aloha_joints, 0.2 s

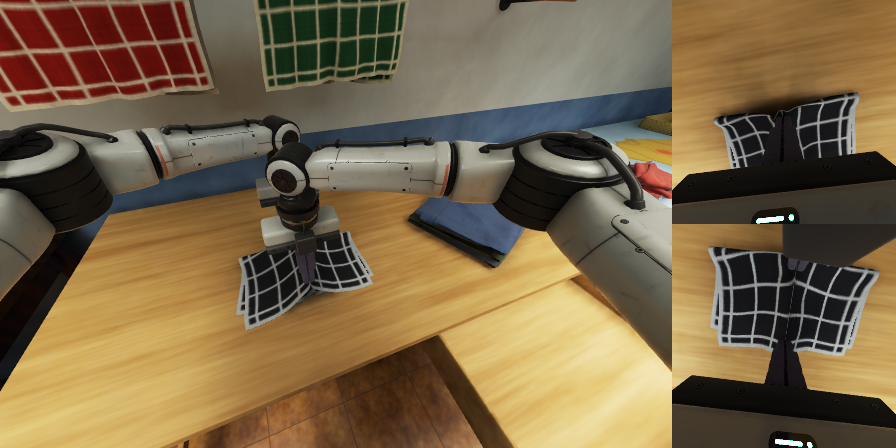R joints 95 1 -98 79 97 -84 59, 444 61 872, 0 0 -100, 32 -95 0, 2. L joints 96 15 -104 61 101 -83 -117, 576 106 869, -1 1 -100, 32 -95 -1, 2. Torso joints 311. Base. Head 0 42. Camera 154 0 1286, 74 0 -67, 0 -100 0
[1.679, 0.256, -1.810, 1.063, 1.771, -1.450, -2.037, 0.02, 1.663, 0.014, -1.704, 1.378, 1.685, -1.460, 1.023, 0.02, 0.311, 0.000, 0.000, 0.000, -0.002, 0.734]

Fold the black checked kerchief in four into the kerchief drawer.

[1.679, 0.255, -1.811, 1.063, 1.770, -1.449, -2.037, 0.01, 1.661, 0.014, -1.706, 1.377, 1.684, -1.458, 1.027, 0.00, 0.311, 0.000, 0.000, 0.000, -0.002, 0.734]
